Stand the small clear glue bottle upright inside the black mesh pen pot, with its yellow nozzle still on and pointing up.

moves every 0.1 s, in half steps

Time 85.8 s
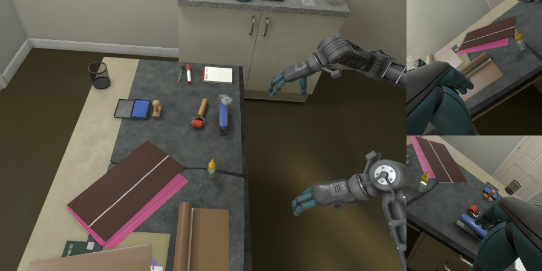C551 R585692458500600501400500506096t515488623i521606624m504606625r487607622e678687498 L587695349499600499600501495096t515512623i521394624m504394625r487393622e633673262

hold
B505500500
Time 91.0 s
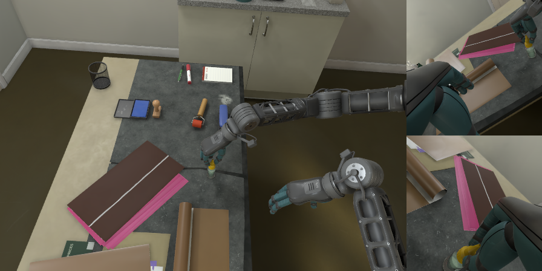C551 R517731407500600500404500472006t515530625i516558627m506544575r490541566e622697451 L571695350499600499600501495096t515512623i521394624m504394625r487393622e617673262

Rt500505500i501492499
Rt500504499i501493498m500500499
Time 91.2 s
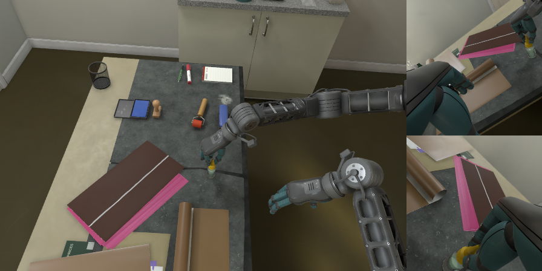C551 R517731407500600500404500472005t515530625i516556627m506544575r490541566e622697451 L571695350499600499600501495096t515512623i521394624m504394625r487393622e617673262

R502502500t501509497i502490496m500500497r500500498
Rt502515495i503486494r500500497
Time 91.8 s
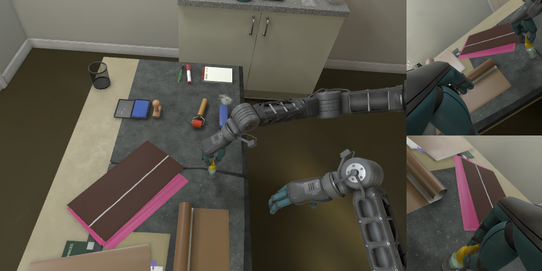C551 R517731407500600500404500472004t515532624i517556626m506544569r490541561e622697451 L571695350499600499600501495096t515512623i521394624m504394625r487393622e617673262

R500486500
R500470500t502513496m500500497r500501497
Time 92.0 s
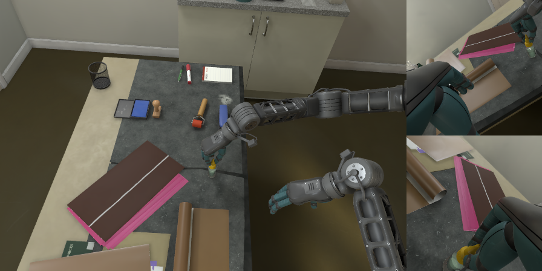C551 R517729407500600500404500472004t515531624i516556626m506544568r490541559e622696451 L571695350499600499600501495096t515512623i521394624m504394625r487393622e617673262

R498448500500502500500
R498432502500506500500m500500497r500501498e487468508
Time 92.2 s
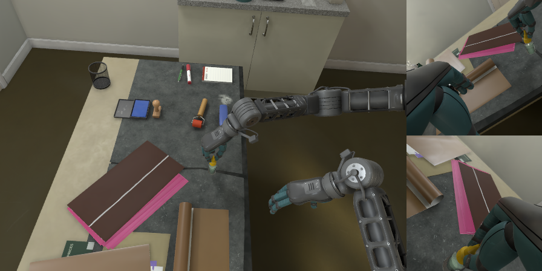C551 R517723407500600500404500473004t515531624i516556626m506544566r490542557e621695451 L571695350499600499600501495096t515512623i521394624m504394625r487393622e617673262

R495416507500506500500
R492412517500506498500m500501497r499501499
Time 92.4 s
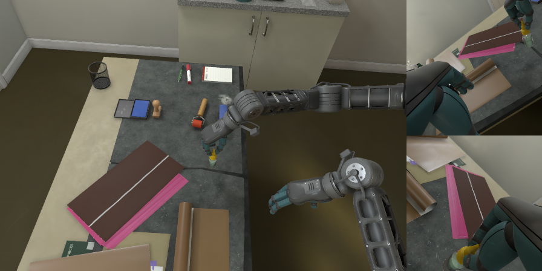C551 R517714408500600500403500475004t515531624i516556626m506544564r490542557e620690452 L571695350499600499600501495096t515512623i521394624m504394625r487393622e617673262

R483418530500508498500
R477430543500508500500
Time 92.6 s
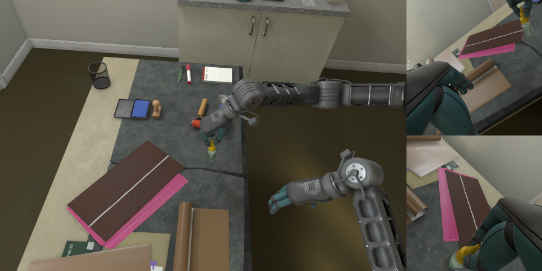C551 R515706412500600500402500478004t515531624i516556626m506545563r489543556e618686452 L571695350499600499600501495096t515512623i521394624m504394625r487393622e617673262

R474454549500506500500
R477476547500504500500
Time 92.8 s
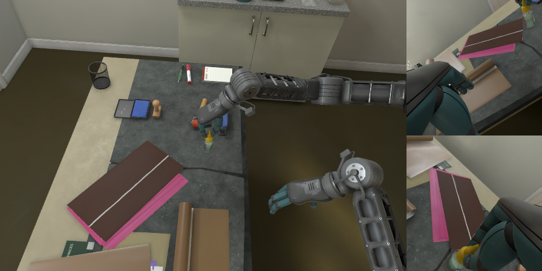C551 R512701417500600500402500480004t515531624i516556626m506545563r489543556e616681452 L571695350499600499600501495096t515512623i521394624m504394625r487393622e617673262

R487492530
R495498511
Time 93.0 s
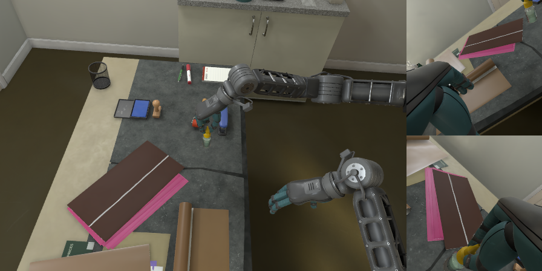C551 R511701420500600500402500481004t515531624i516556626m506545563r489543556e616680452 L571695350499600499600501495096t515512623i521394624m504394625r487393622e617673262

hold
hold
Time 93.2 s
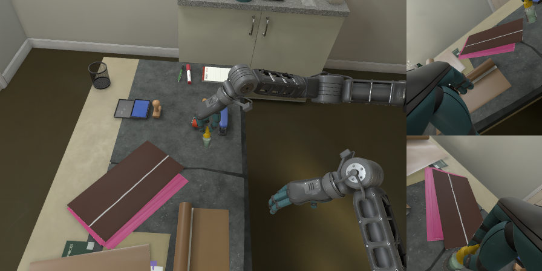C551 R511701420500600500402500481004t515531624i516556626m506545563r489543556e616680452 L571695350499600499600501495096t515512623i521394624m504394625r487393622e617673262

hold
Rt503513496
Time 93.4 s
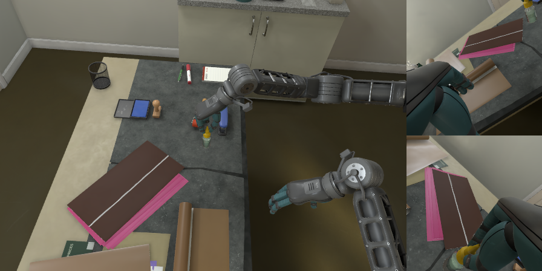C551 R511701420500600500402500481004t515531624i516556626m506545563r489543556e616680452 L571695350499600499600501495096t515512623i521394624m504394625r487393622e617673262

B503500499
B508500496
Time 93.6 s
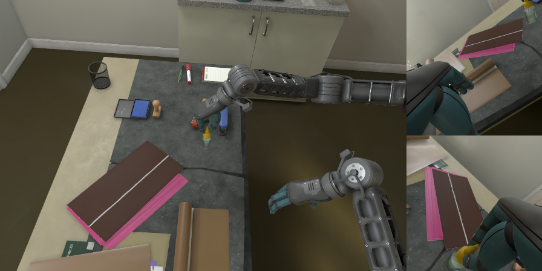C551 R511701420500600500402500481004t516531624i516556626m506545563r489543556e616680452 L570695350499600499600501495096t515512623i521394624m504394625r487393622e616673262

B514500493
B520500490
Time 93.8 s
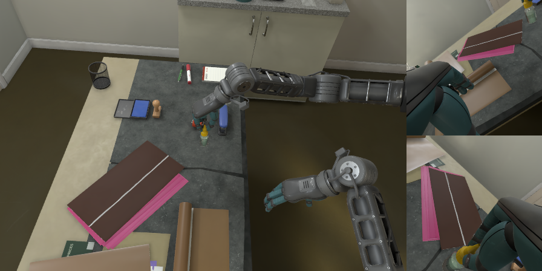C551 R508701423500600500402500482004t516531624i516556626m506545563r489543556e614680453 L567695352499600499600501493096t515512623i521394624m504394625r487393622e612673263

B526501487
B532501484
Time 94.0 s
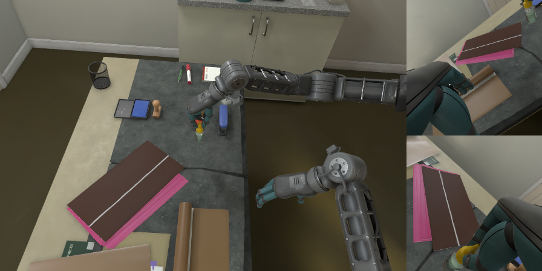C551 R503701427500600500401500484004t516531624i516556626m506545563r489543556e610680455 L561695354499600499600501491096t515512623i521394624m504394625r487393622e605673265

B537501481
B542502479
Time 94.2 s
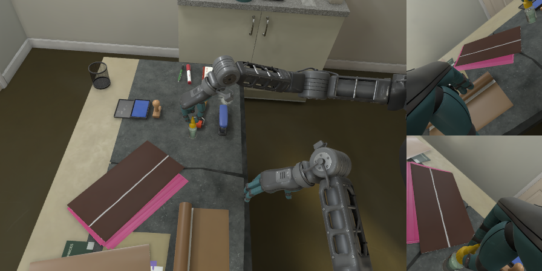C551 R496701433500600500401500487004t516531624i516556626m506545563r489543556e605680457 L552695359499600500599501488096t515512623i521394624m504394625r487393622e595673268

B547503477
B552504475
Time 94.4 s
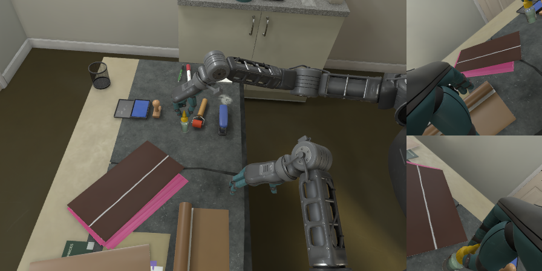C551 R489701439500600500400500491004t516531624i516556626m506545563r489543556e598680460 L541695364499600499599501485096t515512623i521394624m504394625r487393622e582673271

B556505473
B560506471
